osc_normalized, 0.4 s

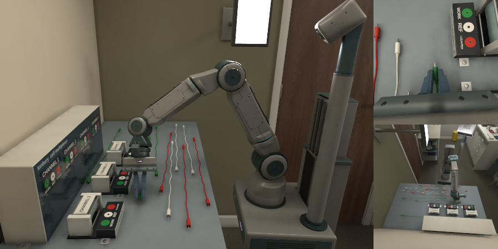R 529 197 29, -6 46 -88, 99 13 0, 10. Base. Camera 344 945 530, 4 -95 -32, -100 -5 2

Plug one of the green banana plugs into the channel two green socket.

[0.048, 0.005, 0.150, 0.000, 0.000, 0.000, 1.00, 0.000, 0.000, 0.000]
